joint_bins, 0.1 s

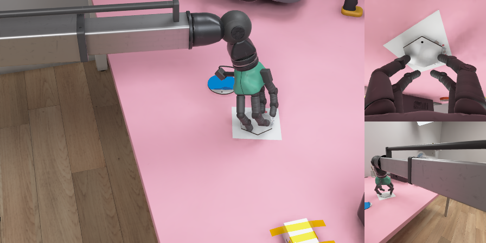R joints -37 203 203 -13 -72 -52, 848 536 25, 37 1 -93, -1 100 0, 55, tips 18 -38 147, 18 33 147, -18 18 143, -18 -18 143. Torso joints 683. Camera 1175 -428 976, -36 62 -70, 86 50 1

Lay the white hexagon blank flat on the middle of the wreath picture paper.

128 128 128 128 128 128 82 128 124 128 128 134 129 128 134 129 128 122 129 128
